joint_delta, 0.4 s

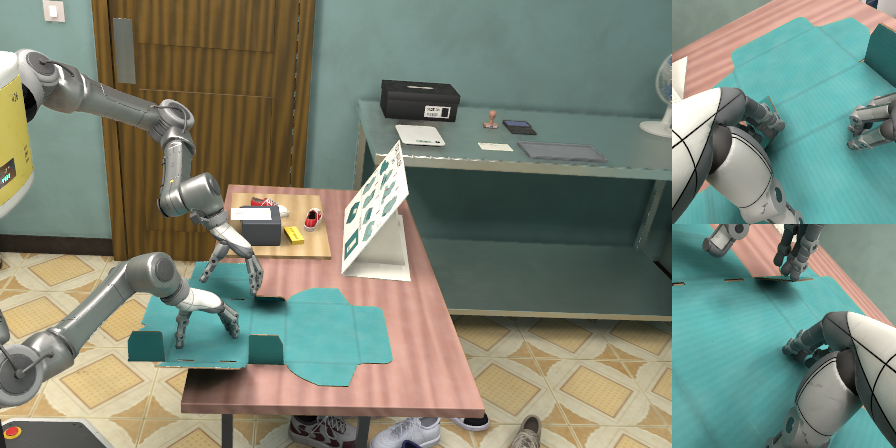R joints 19 27 -57 113 4 -70 44, 511 -49 16, 2 1 -100, 90 43 3, 104, tips 9 -9 133, 25 112 135, 7 114 135, -11 113 132. L joints 51 46 -81 117 29 -65 96, 555 75 77, -18 -23 -96, -98 4 18, 104, tips 9 10 133, 25 -113 134, 7 -113 135, -11 -113 131. Torso joints 809. Base. Camera 666 -1244 922, 9 89 -45, 99 -6 8

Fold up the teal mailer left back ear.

R503499499490512499497487t501503501i500500500m501498501r500500500 L312603555552235692532500t500500500i500500500m499501500 B500500500
